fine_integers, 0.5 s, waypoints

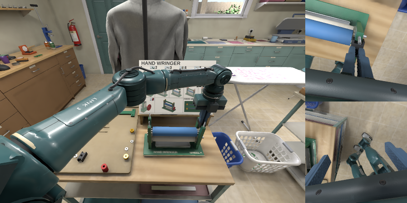R 336 -300 355, 0 0 -100, -69 -72 0, 110. L 550 -35 196, -1 1 -100, 37 -93 -1, 7. Base. Head 21 36. Camera 110 32 578, 75 29 -59, 36 -93 0
33626,-29996,35548,29142,-11727,-1,11000,55014,-3509,19593,-30800,-5826,72,662,0,0,0,3728,6367

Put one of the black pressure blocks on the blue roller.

33641,-29999,35534,29139,-11727,-7,11000,55014,-3509,14856,-30794,-5824,74,49,5,0,0,3728,6367
